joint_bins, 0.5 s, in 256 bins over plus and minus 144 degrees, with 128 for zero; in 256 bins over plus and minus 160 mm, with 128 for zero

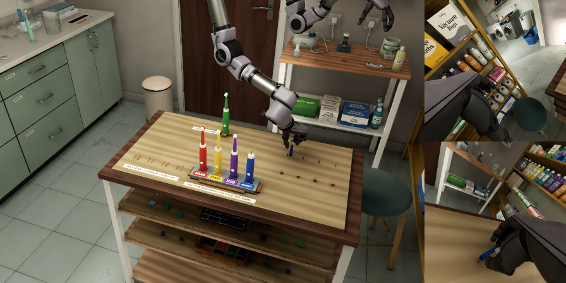R joints 17 4 60 47 -73 -90, 466 -189 78, 2 7 -100, 24 97 7, 31, tips 15 24 124, 23 70 126, 5 70 126, -11 40 66, -27 38 60. L joints 24 2 120 2 -107 1, 520 279 461, 0 0 -100, -100 0 0, 96, tips 15 12 123, 26 -105 124, 5 -106 125, -16 -106 122, -40 -102 103. Torso joints 781. Base. Camera 1024 -1324 953, -54 61 -58, 75 66 0

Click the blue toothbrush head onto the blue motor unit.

130 128 122 129 131 125 30 128 135 128 127 119 128 128 120 128 128 128 128 128 128 128 128 128 128 128 128 128 255 128 128 128 128 128 128 128 128 128 128 128 128 128 128 128 128 128 128 128
